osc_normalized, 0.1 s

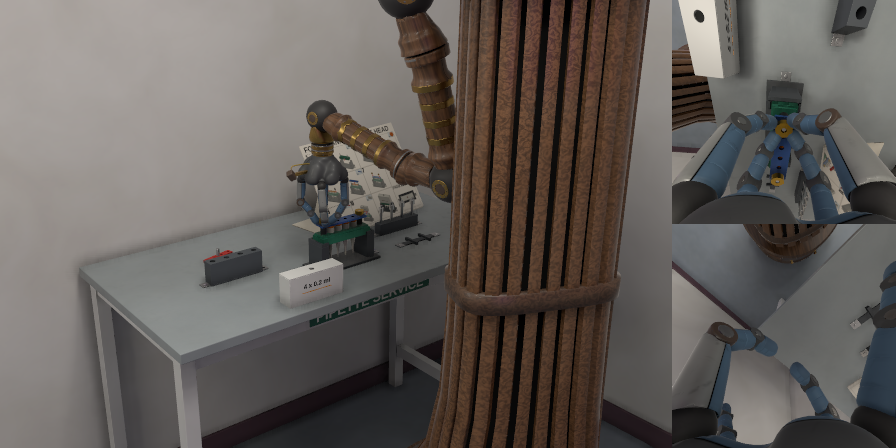R 471 -206 169, 0 -1 -100, 91 42 0, 32, tips 0 -25 163, 146 0 157, 0 26 163, -146 0 157. L 398 360 147, 0 0 -100, 27 96 0, 20, tips 0 20 179, 21 -7 179, 0 -20 179, -19 1 178. Base. Camera -1631 800 909, 91 -21 -35, -23 -97 -1

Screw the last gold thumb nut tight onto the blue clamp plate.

[0.000, 0.000, 0.000, 0.000, 0.000, 0.000, 0.67, 0.000, 0.000, 0.000, 0.000, 0.000, 0.000, 0.000, 0.000, 0.000, 0.000, 0.000, 0.000, -0.006, 0.003, 0.005, 0.000, 0.000, 0.029, 0.93, 0.000, 0.031, 0.012, 0.050, -0.025, 0.019, 0.000, -0.038, 0.013, -0.044, 0.006, 0.019, 0.000, 0.000, 0.000]
